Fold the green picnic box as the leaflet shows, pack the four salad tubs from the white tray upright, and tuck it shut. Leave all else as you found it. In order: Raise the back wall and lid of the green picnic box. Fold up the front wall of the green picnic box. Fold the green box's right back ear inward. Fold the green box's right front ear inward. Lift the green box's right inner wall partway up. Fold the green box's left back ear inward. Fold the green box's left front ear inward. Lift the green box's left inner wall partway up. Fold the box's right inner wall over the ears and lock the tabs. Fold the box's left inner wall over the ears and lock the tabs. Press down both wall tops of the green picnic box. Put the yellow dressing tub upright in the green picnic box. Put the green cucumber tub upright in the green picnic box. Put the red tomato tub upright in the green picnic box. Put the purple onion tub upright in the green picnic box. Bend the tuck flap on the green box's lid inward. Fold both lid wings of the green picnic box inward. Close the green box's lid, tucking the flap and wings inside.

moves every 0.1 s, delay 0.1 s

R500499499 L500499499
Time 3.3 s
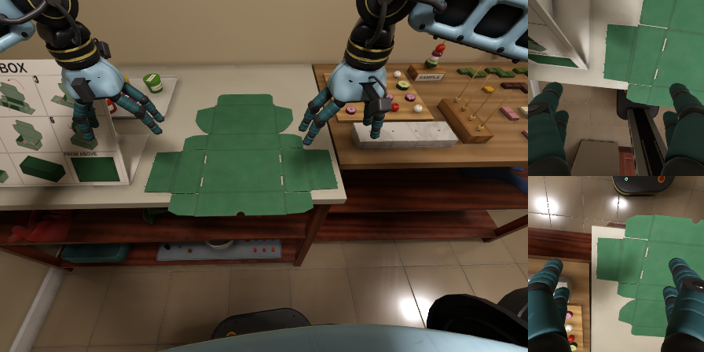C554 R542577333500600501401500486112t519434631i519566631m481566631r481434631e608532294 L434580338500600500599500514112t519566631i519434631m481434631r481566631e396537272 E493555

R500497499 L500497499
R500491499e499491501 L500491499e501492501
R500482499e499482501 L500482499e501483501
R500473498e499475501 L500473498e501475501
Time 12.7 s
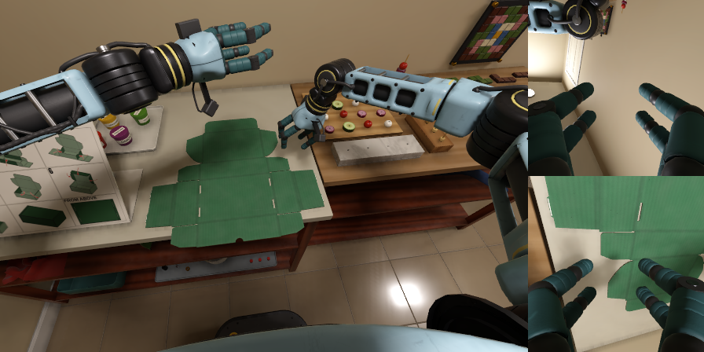C554 R527621369470595509407472478048t519468631i519532631m481532631r481468631e593554307 L500549356572511568433533566048t519532631i519468631m481468631r481532631e397551274 E493555

L470558477447480514500e503504503
L460553469454485520500e500503500
L453546464459488523500e499504499
L450537462464492523500e497504497
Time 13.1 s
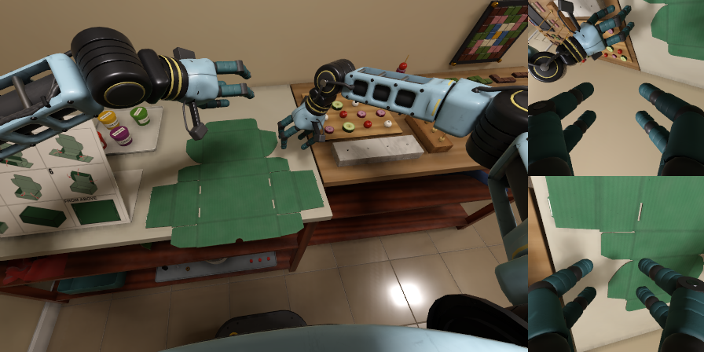C554 R527622369470595509407472478048t519468631i519532631m481532631r481468631e592554307 L489570349551560562416549522048t519532631i519468631m481468631r481532631e397553275 E493555

L451528462468494522500e498504498
L455520463473497520500e497503497
L460514465476499518500e498503498
L467508469480500515500e500501500
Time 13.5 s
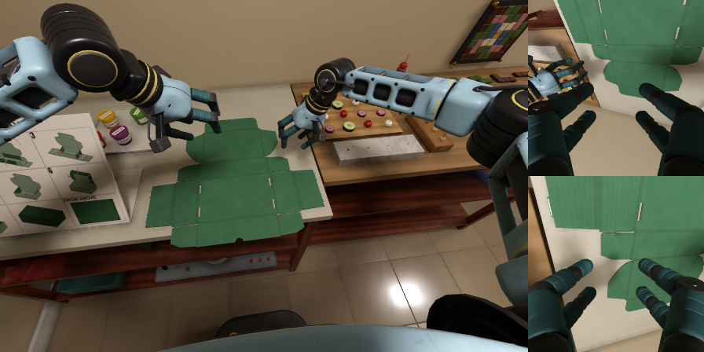C554 R527621369470595509407472478048t519468631i519532631m481532631r481468631e593554307 L472580336530587538405532502048t519532631i519468631m481468631r481532631e396553273 E493555

L474505474484500511500e499502499
L482503481489501508500e500502500
L489501489493501505500e502502502
L495500495
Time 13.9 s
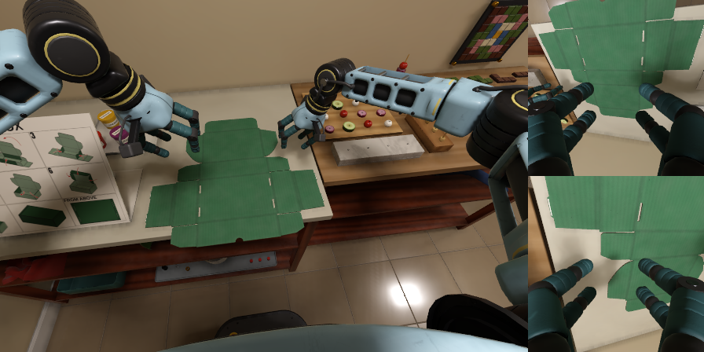C554 R527621369470595509407472478048t519468631i519532631m481532631r481468631e593554307 L464582328520595522402521498048t519532631i519468631m481468631r481532631e395554272 E493555

hold
hold
hold
L498503501
L495508505
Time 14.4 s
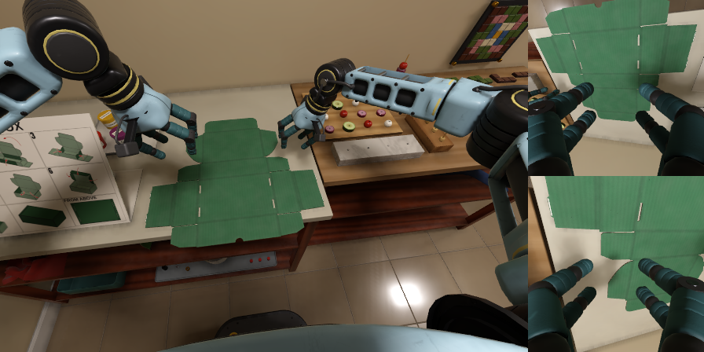C554 R527621369470595509407472478048t519468631i519532631m481532631r481468631e593554307 L463582327518596520402519498048t519532631i519468631m481468631r481532631e395555273 E493555

L490517511
L485525518
L479535525
L474542531
